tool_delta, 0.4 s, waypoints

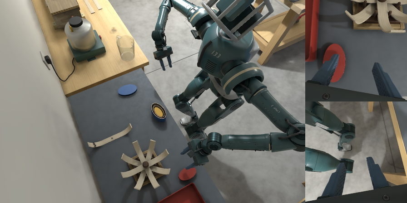R 80 1017 855, 29 83 -49, -85 -1 -52, 40. L 149 1006 258, -48 86 -15, -25 3 97, 64. Base. Camera 1093, -1 86 51, 100 1 0

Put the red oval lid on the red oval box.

L487444514509504480500 B500500500
